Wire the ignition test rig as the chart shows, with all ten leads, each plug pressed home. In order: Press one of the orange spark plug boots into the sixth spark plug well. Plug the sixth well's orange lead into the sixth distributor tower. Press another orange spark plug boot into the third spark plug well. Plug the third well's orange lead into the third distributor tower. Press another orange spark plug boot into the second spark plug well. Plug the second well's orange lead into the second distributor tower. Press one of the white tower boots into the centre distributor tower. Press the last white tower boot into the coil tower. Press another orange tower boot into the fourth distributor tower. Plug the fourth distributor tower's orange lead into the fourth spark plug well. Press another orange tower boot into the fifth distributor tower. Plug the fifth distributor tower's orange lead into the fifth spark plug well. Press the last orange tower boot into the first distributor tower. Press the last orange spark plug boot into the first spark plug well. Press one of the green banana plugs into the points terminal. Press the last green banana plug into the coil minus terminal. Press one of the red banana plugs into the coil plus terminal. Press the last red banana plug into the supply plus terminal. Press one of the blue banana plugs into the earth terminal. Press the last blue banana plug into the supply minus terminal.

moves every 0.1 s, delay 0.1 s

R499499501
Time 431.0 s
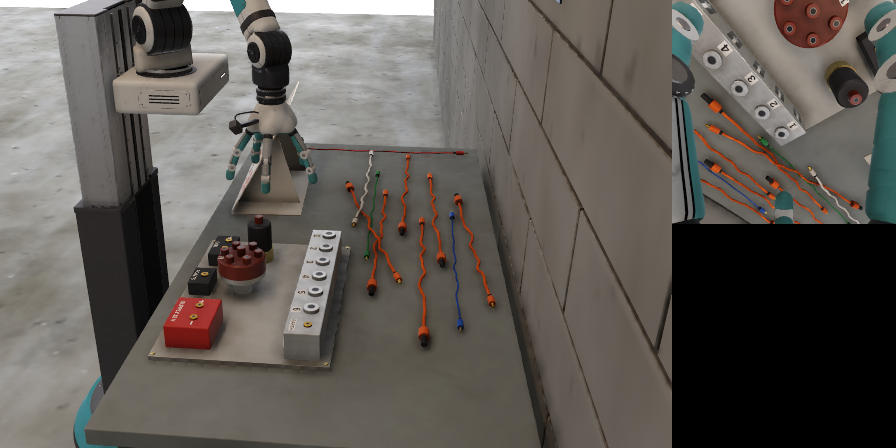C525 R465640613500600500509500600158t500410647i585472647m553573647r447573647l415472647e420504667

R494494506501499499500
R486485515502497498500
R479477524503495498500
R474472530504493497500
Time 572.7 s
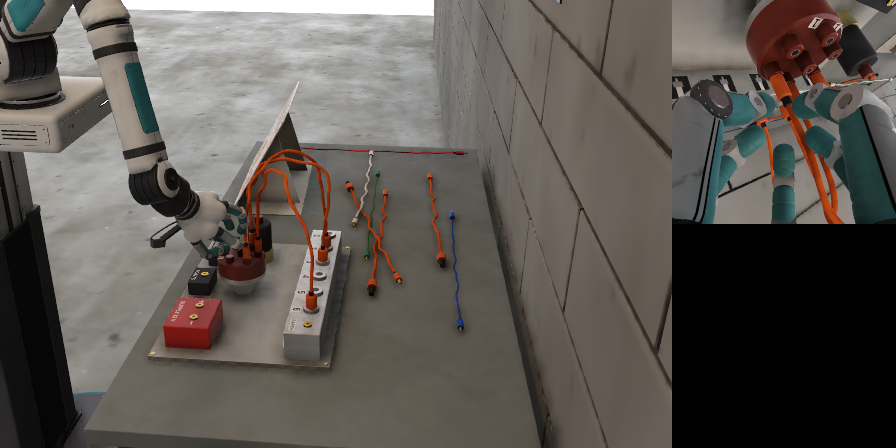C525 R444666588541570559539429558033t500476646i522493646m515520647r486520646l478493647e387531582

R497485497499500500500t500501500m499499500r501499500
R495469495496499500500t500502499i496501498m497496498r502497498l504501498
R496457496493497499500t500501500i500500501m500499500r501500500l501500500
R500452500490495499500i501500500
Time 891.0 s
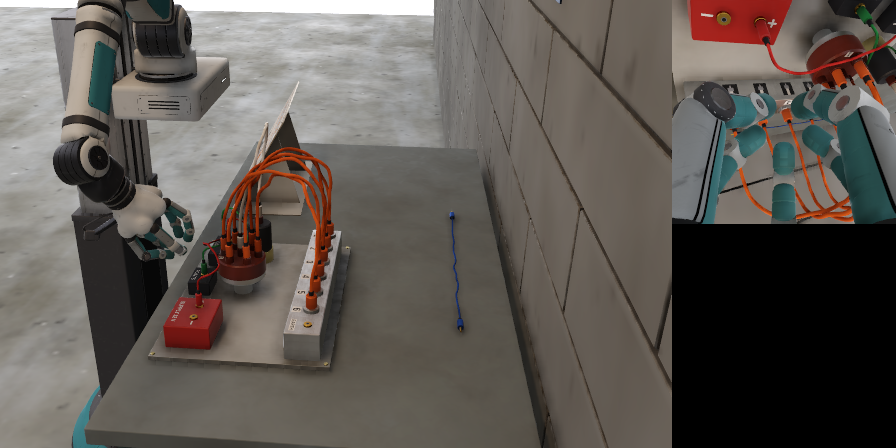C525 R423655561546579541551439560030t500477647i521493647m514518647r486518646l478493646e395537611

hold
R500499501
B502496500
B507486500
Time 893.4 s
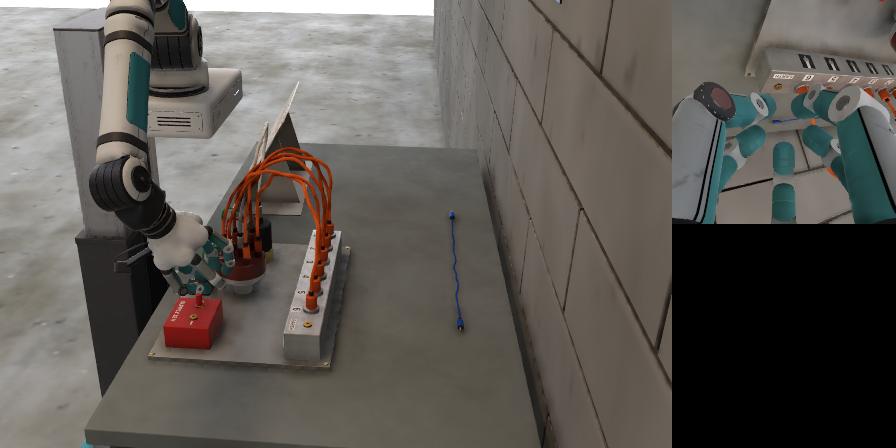C525 R449654525541583539550444566030t500477647i521493647m514518647r486518646l478493646e414538580

R552492491493495503500
R553493497493494503500
R553495502493494503500
R553496507494495503500
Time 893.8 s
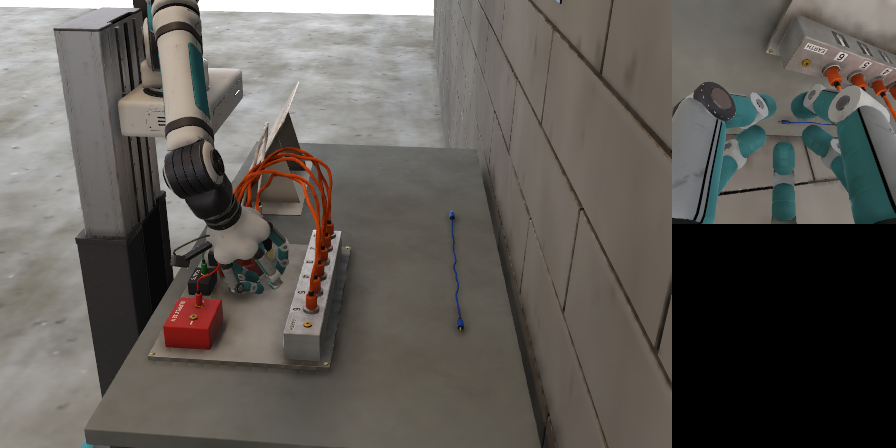C525 R472651521533588533547454576030t500477647i521493647m514518647r486518646l478493646e427539582

R553497510493495504500
R552497514493495504500
R551497516493495503500
R551498517494494503500
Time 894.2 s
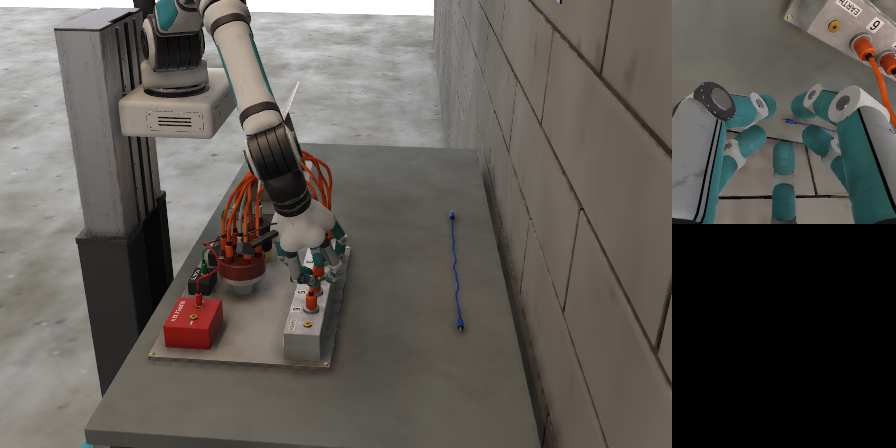C525 R495650525525593527543464583030t500477647i521493647m514518647r486518646l478493646e440538586

R550499518494494503500
R550500520493495503500
R549501522493495503500
R548503523493494503500
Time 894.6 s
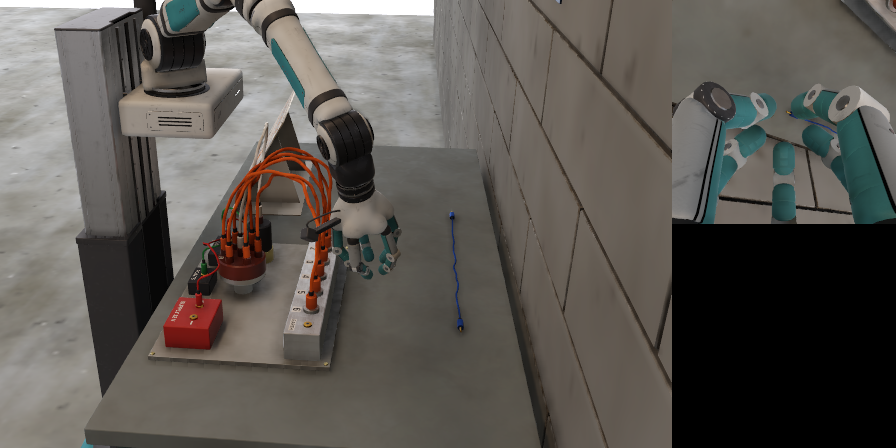C525 R519651534518597519536476590030t500477647i521493647m514518647r486518646l478493646e455541594

R547505524494494503500
R546508526494495503500
R544511528493495503500
R541515531493494503500
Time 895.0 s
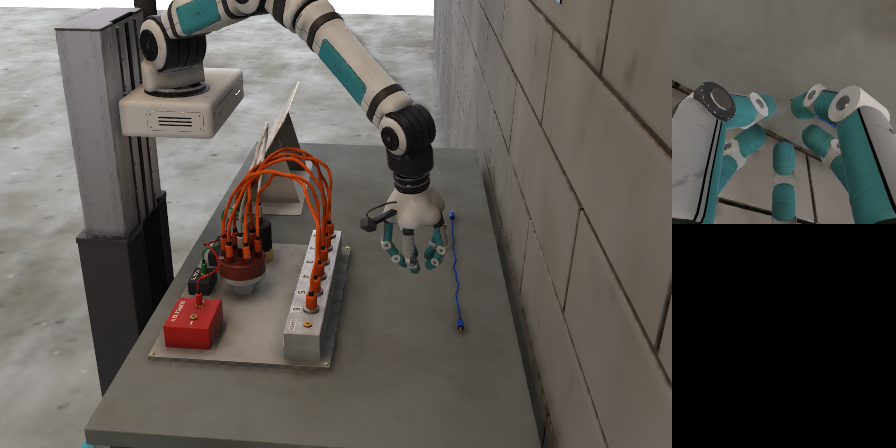C525 R537654543512599512530485594030t500477647i521493647m514518647r486518646l478493646e464545599

R537519533494494503500
R531525535494495503500
R526529536493495503500
R521532537493494503500
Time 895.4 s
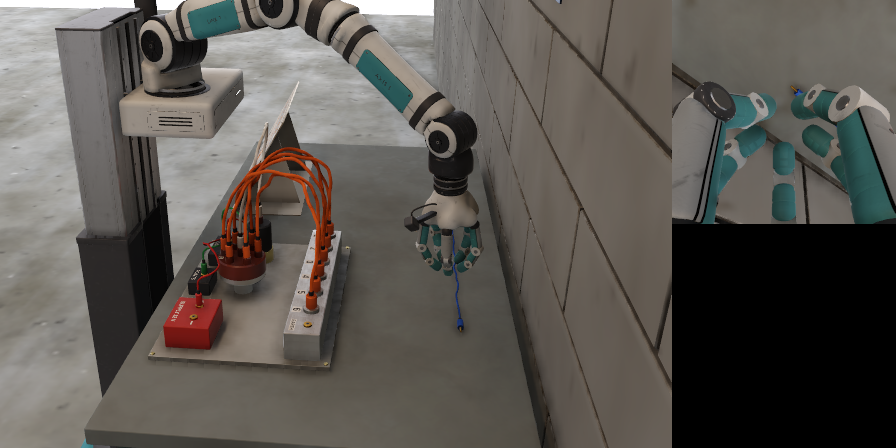C525 R553664557506600503523495597030t500477647i521493647m514518647r486518646l478493646e475552607

R518534536493494503500
R517537534494495503500
R515539531494495503500
R510539521495496503500
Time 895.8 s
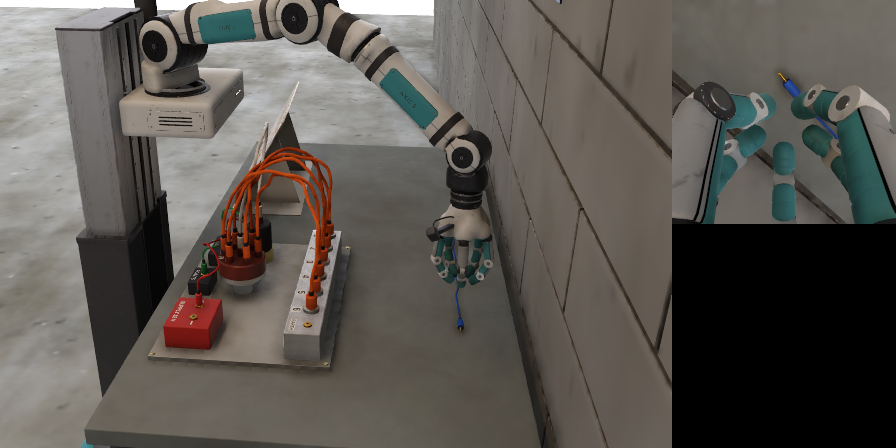C525 R561680572501600494514506599030t500477647i521493647m514518647r486518646l478493646e483560615

R504535511497498501500
R500521504499499500500
hold
hold
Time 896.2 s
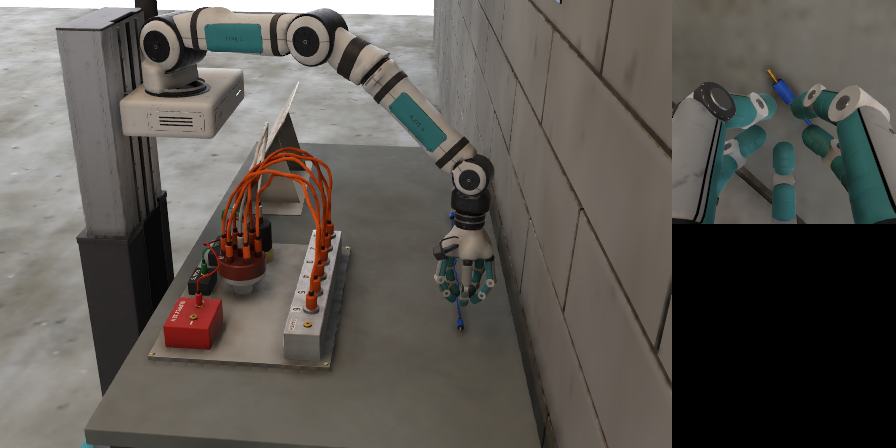C525 R563692576499600490511510599030t500477647i521493647m514518647r486518646l478493646e487572619

hold
R499499500
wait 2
R498499499
hold
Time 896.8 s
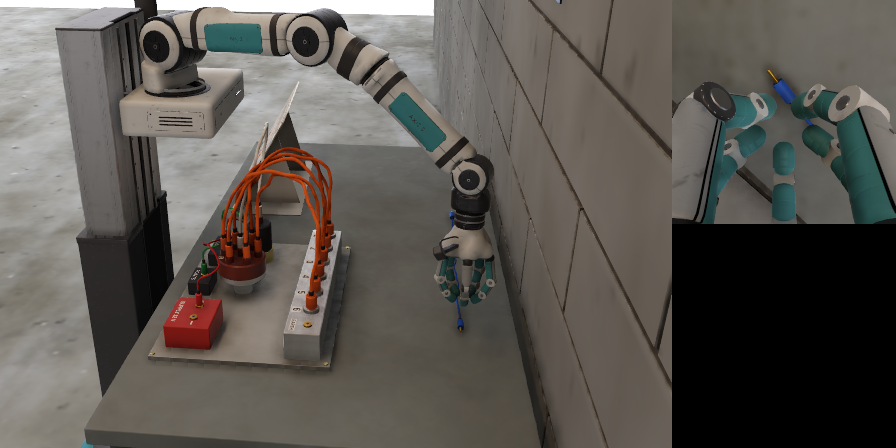C525 R563692576499600490511510599030t500477647i521493647m514518647r486518646l478493646e487572618

hold
hold
R499513499500499500500
R498527497
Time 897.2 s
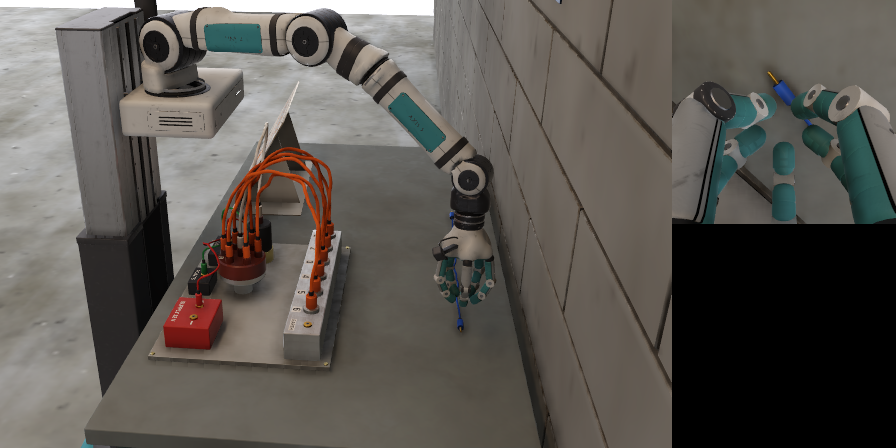C525 R563692576499600490511510599030t500477647i521493647m514518647r486518646l478493646e488574618

R497529497
R499521498
R499515500
R499510501
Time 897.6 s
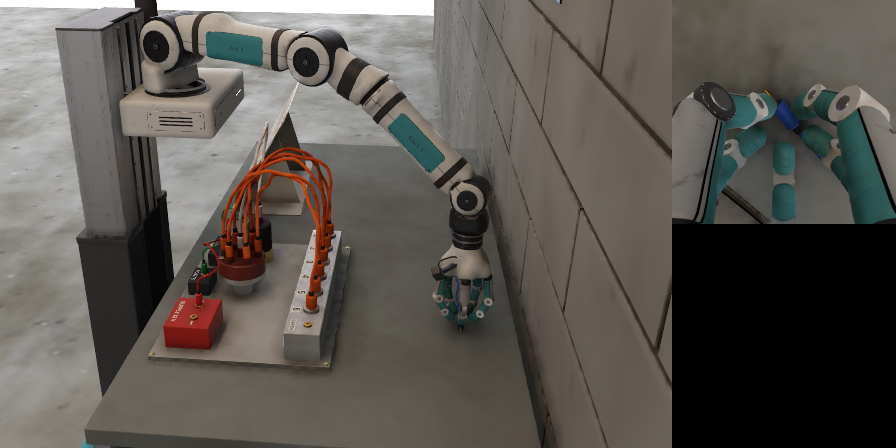C525 R562703574499600490510510599030t500477647i521493647m514518647r486518646l478493646e488582618

R499506500
R499504500
R499502501
R499501501t500501500i498501500m499499500r501499500l501500500
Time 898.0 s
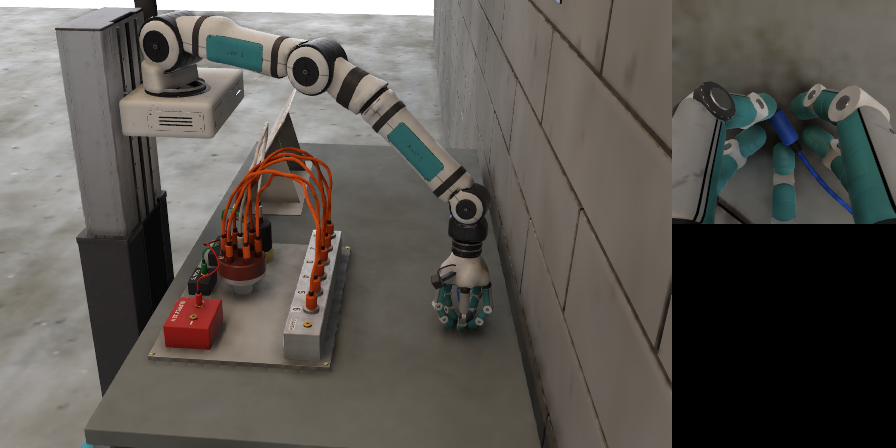C525 R562706574499600490510510599030t500477646i521493647m513518646r487518646l478493646e488586618

R499501500t500504500i495502500m497497500r503497500l504501500
R498501499499500500500
R498501501494500500500t500504500i494502499m497496500r503496500l505502500
R498501503489500501500t500505500i494502500m501500500r499500500l505502500
